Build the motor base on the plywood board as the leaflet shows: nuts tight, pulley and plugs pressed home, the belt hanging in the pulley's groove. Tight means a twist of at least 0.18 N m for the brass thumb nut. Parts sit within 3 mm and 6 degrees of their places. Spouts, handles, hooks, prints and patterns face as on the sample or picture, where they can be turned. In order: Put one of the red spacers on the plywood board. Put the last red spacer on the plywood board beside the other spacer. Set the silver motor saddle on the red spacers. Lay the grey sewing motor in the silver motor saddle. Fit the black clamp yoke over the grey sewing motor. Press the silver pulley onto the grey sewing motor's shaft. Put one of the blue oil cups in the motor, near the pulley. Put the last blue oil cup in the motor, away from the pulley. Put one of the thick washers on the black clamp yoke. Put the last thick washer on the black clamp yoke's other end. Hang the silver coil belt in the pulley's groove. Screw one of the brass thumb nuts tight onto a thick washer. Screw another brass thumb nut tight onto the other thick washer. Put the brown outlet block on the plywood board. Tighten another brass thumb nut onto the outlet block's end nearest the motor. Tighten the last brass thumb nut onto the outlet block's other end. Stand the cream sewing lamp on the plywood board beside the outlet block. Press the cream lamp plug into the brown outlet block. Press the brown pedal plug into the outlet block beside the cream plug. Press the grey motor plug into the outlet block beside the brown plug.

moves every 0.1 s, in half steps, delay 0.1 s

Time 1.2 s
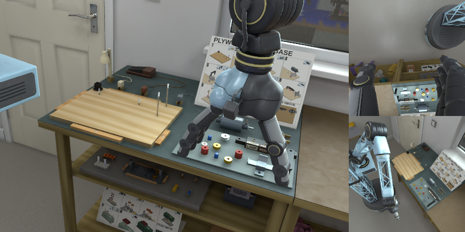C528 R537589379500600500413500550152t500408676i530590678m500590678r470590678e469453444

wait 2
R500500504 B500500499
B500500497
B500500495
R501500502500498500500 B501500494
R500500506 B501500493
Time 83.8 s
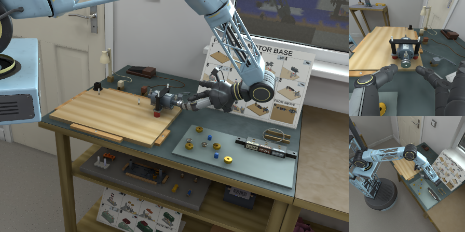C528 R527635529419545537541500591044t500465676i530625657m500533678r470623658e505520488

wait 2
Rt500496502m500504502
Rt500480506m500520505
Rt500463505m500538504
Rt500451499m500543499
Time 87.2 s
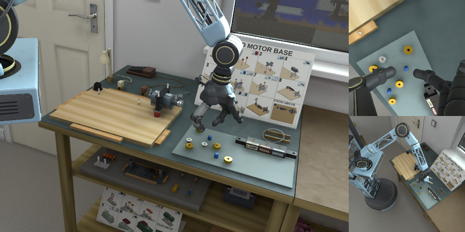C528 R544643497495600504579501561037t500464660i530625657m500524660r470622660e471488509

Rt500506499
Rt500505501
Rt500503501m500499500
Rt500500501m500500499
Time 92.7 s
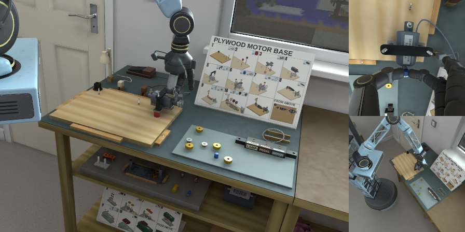C528 R513632534500600506534495594006t500483657i530596676m500512659r470596676e440474516

R496514501505500513500
hold
R494510502
hold
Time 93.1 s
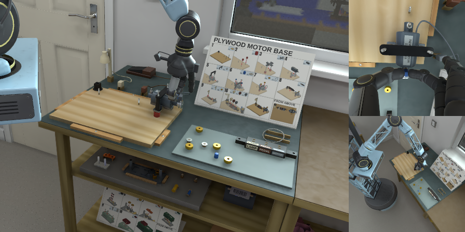C528 R513634534494599509535494594006t500483657i530596676m500512659r470596676e446475514

hold
R496504500497500499500e497498499
R496498500497500497500e491496499
R497498499e490498502
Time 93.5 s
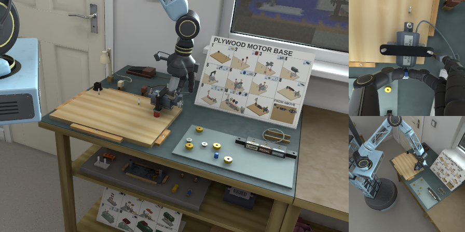C528 R513633534494600508535495594006t500483657i530596676m500512659r470596676e446474514

hold
R500500500
hold
Rt500513493m500479488r500499500
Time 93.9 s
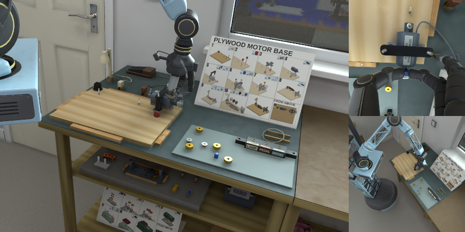C528 R513633534495600507535495594006t500483657i530596676m500512659r470596676e445474514

Rt500505498m500492497
Rt500499500m500499500r500501500
Rm500501500r500501500
hold
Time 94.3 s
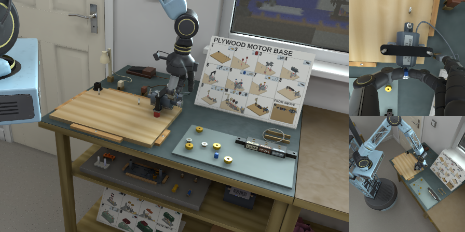C528 R513633534495600507535495594009t500481657i530596676m500513660r470596676e445474514

Rt500499499m500500499
Rt500497500m500502500
Rt500493501i500510495m500508500r500509495
Rt500491500i500517490m500511500r500517490
Rt500495500i500517490m500508500r500516490
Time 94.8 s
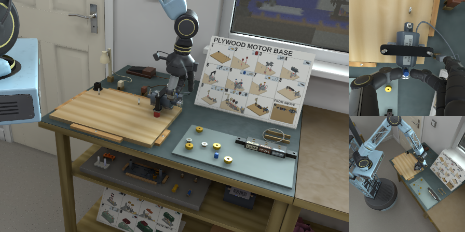C528 R513633534495600507535495594019t500477657i530601674m500519659r470601674e445474514

Rt500499500i500515490m500503500r500516489
Ri500513490m500500501r500513490
Rr500510492
Ri500505495
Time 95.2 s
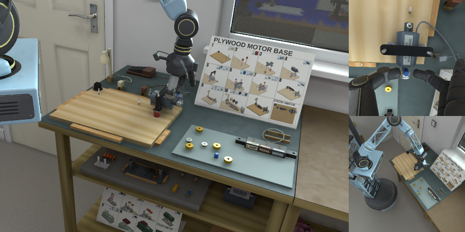C528 R513633534495600507535495594027t500474657i530620661m500524660r470620661e445474514

Ri500505496
hold
Ri500503497r500501499
R501496497i500504496
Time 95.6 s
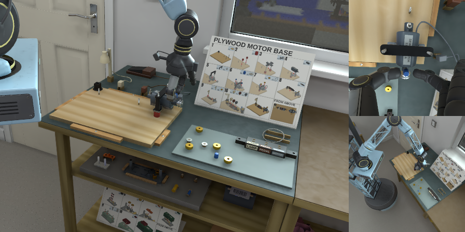C528 R513633534495600507535495594026t500474657i530622660m500524660r470624658e445474514

R501480497i500504496
R504466490500504500500
R520476459497520499500
R540502428496534500500
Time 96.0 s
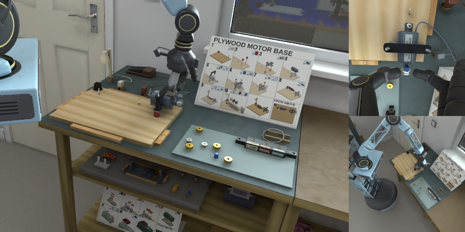C528 R514628532496600507537495593026t500474657i530621660m500524660r470624657e443472513

R548520411496542501500e541512490
R552524406496546501500e549516489
R551524406497546499500e548520491
R551524406497546499500e549524493
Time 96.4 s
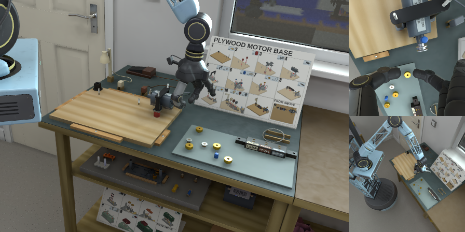C528 R524632513497600506565498576026t500474657i530621660m500524660r470624657e450474511

R551526406496546500500e551528492
R551526406496544500500e550530491
R551524406496544500500e552532490
R551524406496546500500e554534489
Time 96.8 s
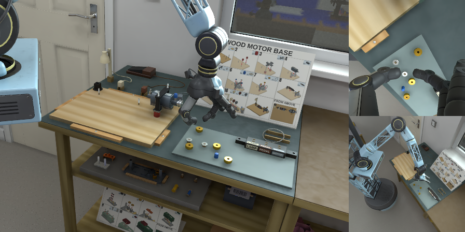C528 R535638493499600504587499550026t500474657i530621660m500524660r470624657e461480509

R549524409495544498500e551536488
R547524414495540498500
R536518434497532499500
R525510455497522499500
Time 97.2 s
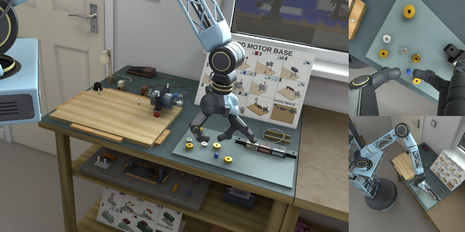C528 R545643474500600501598500520026t500474657i530621660m500524660r470624657e473488506

R513504478499510498500
hold
R499500498500500500500
hold
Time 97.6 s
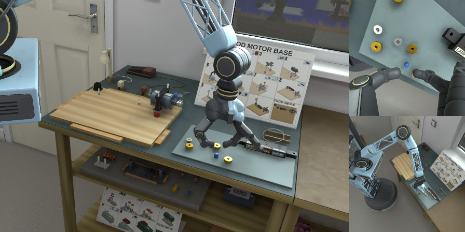C528 R548644470500600500599500513026t500474657i530621660m500524660r470624657e477490505

R498502501
R500514500
R500526500
R500532500
R500530500
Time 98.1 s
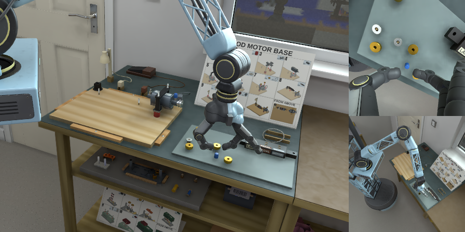C528 R548647469500600500599500513026t500474657i530621660m500524660r470624657e478492505

R500524500
R500520500
hold
R500502500
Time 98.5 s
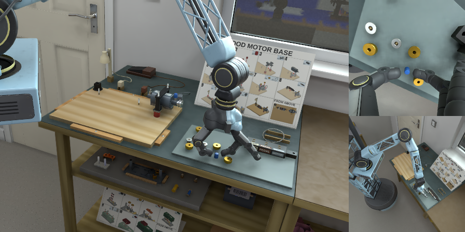C528 R548652470500600500599500513026t500474657i530621660m500524660r470624657e480496506

hold
hold
Rt500501501i500503497m500498500
Rt500505501m500495500
Rt500505500m500495500
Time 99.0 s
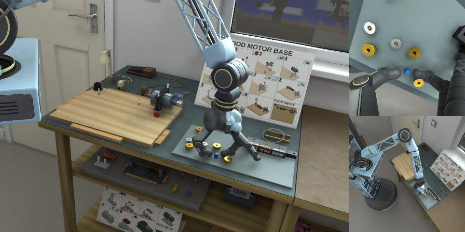C528 R548653470500600500599500513025t500475658i530621660m500523660r470624657e480496506

Ri500504496m500495500
Rt500503500m500495500
Rt500503500m500495500
Rt500503500m500495500
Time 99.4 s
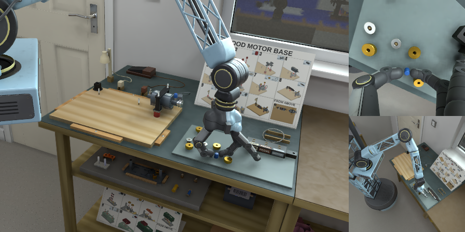C528 R548653470500600500599500513014t500479658i530620661m500516660r470624657e480496506

Rt500504500m500495500
Rt500502498m500495497r500499501
Rt500509494i500501499m500485490r500495505
Rt500515490i500498502m500476483r500493506
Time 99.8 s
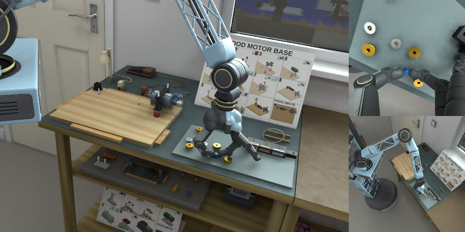C528 R548653470500600500599500513009t500481658i530620661m500513660r470624657e480496506

Rt500516490i500494504m500474482r500493506
R500496500t500517490i500494505m500473482r500492506
R500480500i500493505r500492506
R497460503i500492505r500492506
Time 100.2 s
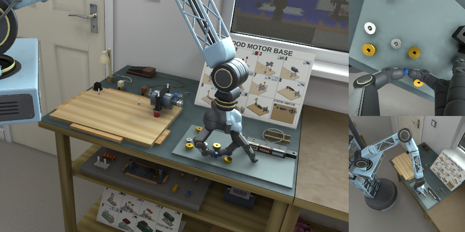C528 R548652470500600500599500513006t500483657i530613666m500512659r470615665e480496506

R482444520500492500500r500492505
R464440545500482500500i500494503r500493505e444444510
R446448565498474501500i500493504r500495503e434444514
R438462577498468501500i500493504r500496502e428454520
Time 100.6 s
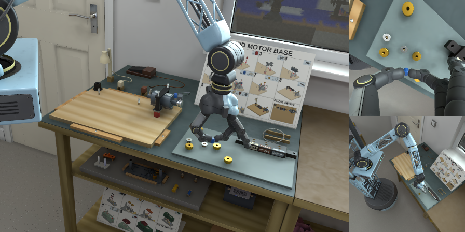C528 R542640476500600500598499522006t500483657i530604672m500512659r470607671e472487507

R435468580500466500500i500494503r500500499
R435468580500466500500r500498501
R435468580500468500500i500497501r500496502
R435468580499468503500i500497501r500494503
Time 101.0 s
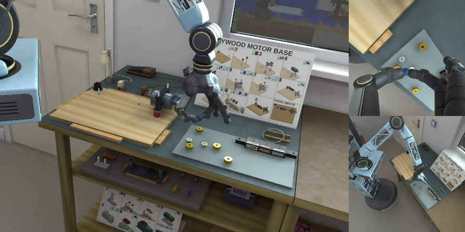C528 R529633493501600500589499545006t500483657i530597675m500512659r470603673e456477511

R436468582499466503500
R435468580500466500500r500497501e431468504
R433468581500468500500r500497501e433466499
R435468580501468502500r500497501
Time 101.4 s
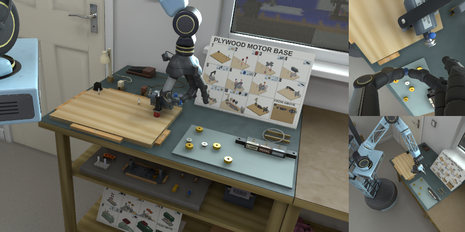C528 R515626511501600500575499566006t500483657i530595676m500512659r470597675e440470513

R436468582501466502500
R435468580500466500500
R433468581500468500500
R435472578500468500500e445484496
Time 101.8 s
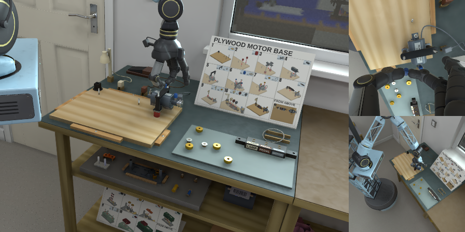C528 R501619528501600500556500583006t500483657i530595676m500512659r470595676e425465514

R444492570501472502500e464494502
R456514557501476502500e478510511
R475534534e497520519
R492538512500496500500e511520517
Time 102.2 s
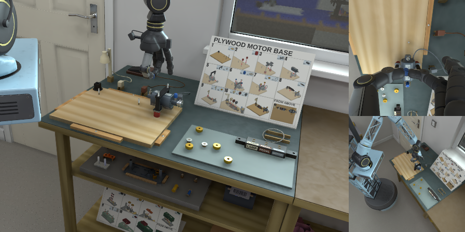C528 R490619543500600500539500592006t500483657i530595676m500512659r470595676e416464515

R499526498
hold
hold
hold
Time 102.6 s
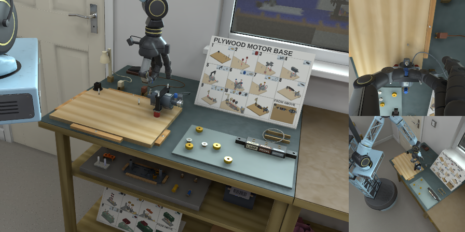C528 R489624543500600500539500592006t500483657i530595676m500512659r470595676e417467517

hold
hold
R500516500504500499500
R502530499506500498500
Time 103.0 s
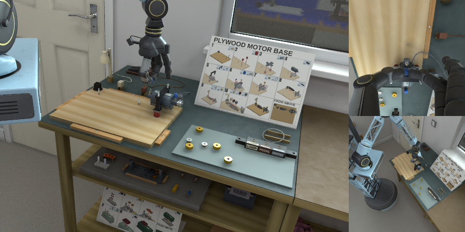C528 R489624543500600500539500592006t500483657i530595676m500512659r470595676e417467517

R502532499506500498500
R501522502
R500518500501500497500
R500516500500500494500
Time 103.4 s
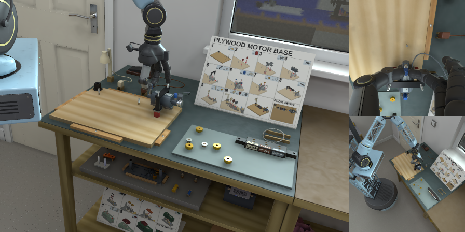C528 R489630543502600503539496592006t500483657i530595676m500512659r470595676e421469518

R500516500499500492500
R502516499496500489500
R506516498495500487500
R506516498496500489500
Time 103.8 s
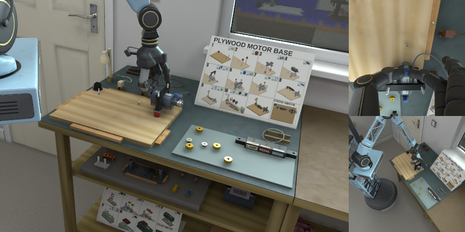C528 R490633543508600501538496592006t500483657i530595676m500512659r470595676e418471520

R506512498497500493500
hold
hold
R505506496501500502500
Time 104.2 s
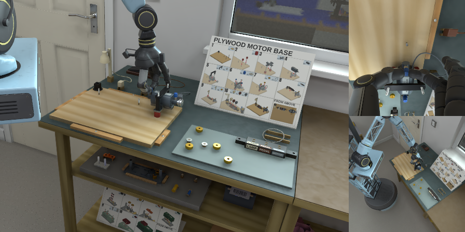C528 R489634543513599500538496592006t500483657i530595676m500513659r470595676e413473523

R503500497502500506500
R500496496504500509500
R499494496506500509500
hold
